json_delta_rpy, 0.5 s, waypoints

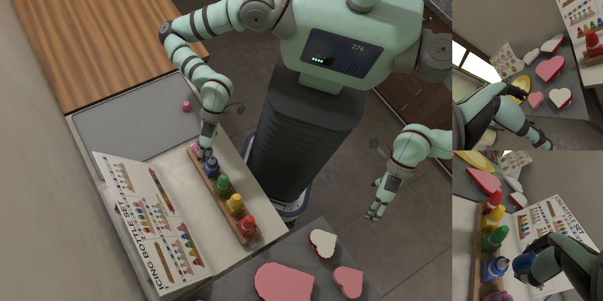R 352 -273 177, 0 0 -100, 100 -1 0, 26, tips 12 20 104, 17 58 105, 3 58 105. L 375 209 244, 0 0 -100, -100 0 0, 81, tips 13 10 103, 18 -89 104, 3 -90 105. Base. Camera 800 -135 1137, -44 -8 -90, -31 95 7

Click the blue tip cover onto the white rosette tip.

{"right": {"position": {"x": 4.7, "y": 17.8, "z": -15.0}, "rotation": {"roll": 0.3, "pitch": -0.1, "yaw": -0.6}, "grip": 0.14, "thumb": {"thumb_x": 2.1, "thumb_y": 26.9, "thumb_z": -9.9}, "index": {"index_x": -0.7, "index_y": -19.4, "index_z": -6.3}, "middle": {"middle_x": 0.5, "middle_y": -9.9, "middle_z": -3.4}}, "left": {"position": {"x": -0.7, "y": -0.3, "z": 0.4}, "rotation": {"roll": -0.1, "pitch": 0.0, "yaw": 0.0}}, "base": {"forward": 0.2, "left": 0.1, "turn_left": 0.0}}
